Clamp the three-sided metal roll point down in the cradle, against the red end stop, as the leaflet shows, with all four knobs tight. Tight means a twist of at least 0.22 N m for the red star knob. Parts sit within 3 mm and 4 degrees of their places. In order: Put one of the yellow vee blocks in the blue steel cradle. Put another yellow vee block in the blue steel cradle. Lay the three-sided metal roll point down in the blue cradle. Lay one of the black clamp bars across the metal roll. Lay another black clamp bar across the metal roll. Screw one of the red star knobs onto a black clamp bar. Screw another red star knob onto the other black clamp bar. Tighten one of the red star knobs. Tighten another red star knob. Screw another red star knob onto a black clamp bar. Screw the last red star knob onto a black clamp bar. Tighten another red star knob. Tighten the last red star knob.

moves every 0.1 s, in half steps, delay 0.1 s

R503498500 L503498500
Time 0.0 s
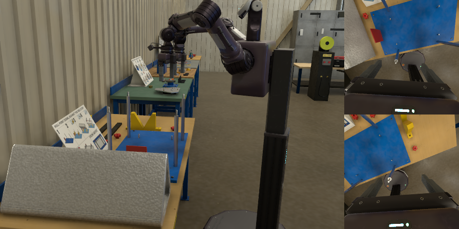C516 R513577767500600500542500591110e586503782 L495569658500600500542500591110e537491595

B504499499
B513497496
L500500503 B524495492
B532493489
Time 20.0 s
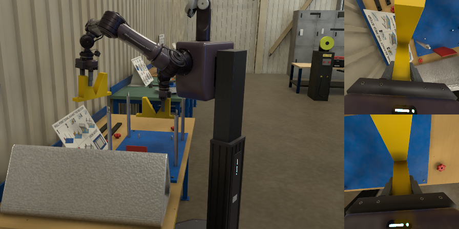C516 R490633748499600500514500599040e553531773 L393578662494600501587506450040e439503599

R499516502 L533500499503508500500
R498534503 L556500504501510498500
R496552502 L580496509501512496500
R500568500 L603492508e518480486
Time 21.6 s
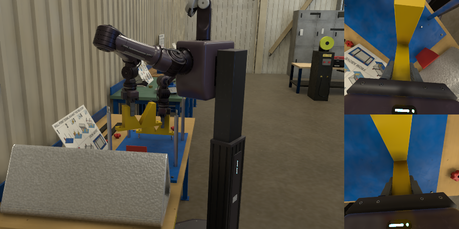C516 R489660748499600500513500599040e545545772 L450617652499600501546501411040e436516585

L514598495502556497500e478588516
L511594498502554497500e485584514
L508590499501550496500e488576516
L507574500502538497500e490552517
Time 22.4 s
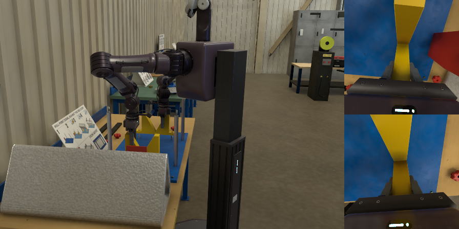C516 R489660748499600500513500599040e545546772 L452653652501600501488501401040e429543592

Le501514498
L504494498500502497500
Le500508500
L503494500500500497500
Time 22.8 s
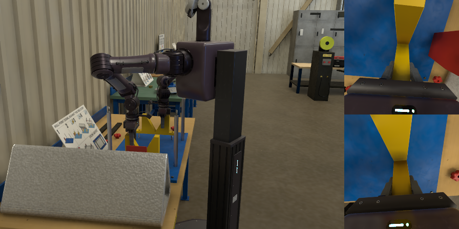C516 R489660748499600500513500599040e545546772 L452654652501600501487501401040e429545592

L503494500
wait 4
R501494498
hold
hold
R501494498
L503496500498500499500
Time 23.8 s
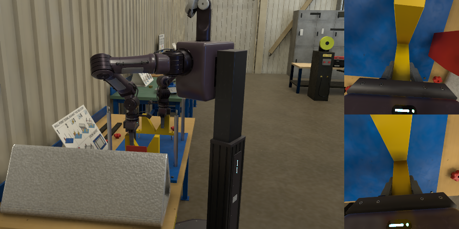C516 R489660748499600500513500599040e545546772 L452654652501600501487501401040e429545592

L503498500
L503502500
L504504498
L504504498
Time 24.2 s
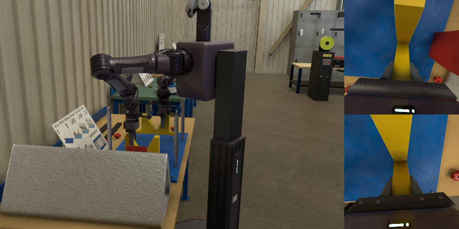C516 R489660748499600500513500599040e545546772 L452655652501600500487500401040e429546593

L504504498
L503504500498500499500
L503504500
L503504500
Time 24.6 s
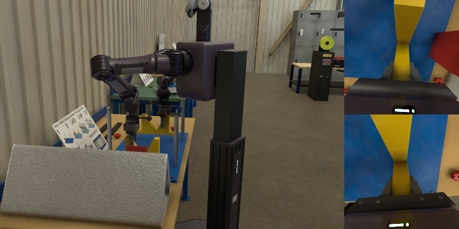C516 R489660748499600500513500599040e545546772 L452657652500600500487500401040e429547594

L504506498
L504506498
L504504498
L503504500
